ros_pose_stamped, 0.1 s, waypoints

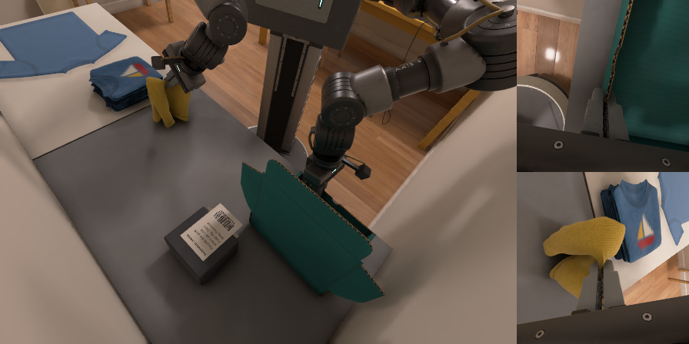R 411 -241 148, -11 -66 -75, -32 -69 65, 4. L 513 250 42, 8 16 -98, 90 -43 0, 3. Base. Camera 916 169 625, -56 -13 -82, -36 93 10
right_pose: {position: {x: 0.4107, y: -0.2414, z: 0.1475}, orientation: {x: 0.918, y: -0.172, z: 0.005, w: 0.356}}
right_gripper: {position: 0.0041}
left_pose: {position: {x: 0.5132, y: 0.2502, z: 0.0421}, orientation: {x: -0.841, y: -0.534, z: -0.076, w: 0.048}}
left_gripper: {position: 0.0028}
base: {forward: 0.0000, left: 0.0000, turn_left: 0.000}

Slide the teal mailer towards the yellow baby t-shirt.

right_pose: {position: {x: 0.4212, y: -0.2202, z: 0.1283}, orientation: {x: 0.915, y: -0.169, z: 0.004, w: 0.367}}
right_gripper: {position: 0.0014}
left_pose: {position: {x: 0.5136, y: 0.2495, z: 0.0427}, orientation: {x: -0.843, y: -0.531, z: -0.072, w: 0.048}}
left_gripper: {position: 0.0044}
base: {forward: 0.0000, left: 0.0000, turn_left: 0.001}
